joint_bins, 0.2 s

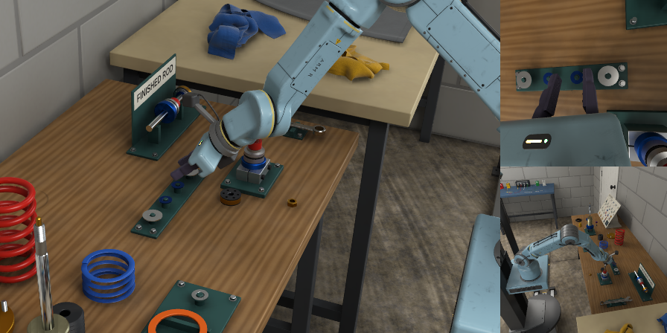R joints 25 53 31 104 29 -26 140, 715 -19 61, 74 8 -67, 11 -99 1, 35. Torso joints 449. Camera 197 1211 860, 26 -82 -51, -94 -33 6

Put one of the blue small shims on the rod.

128 137 129 125 126 122 129 125 128
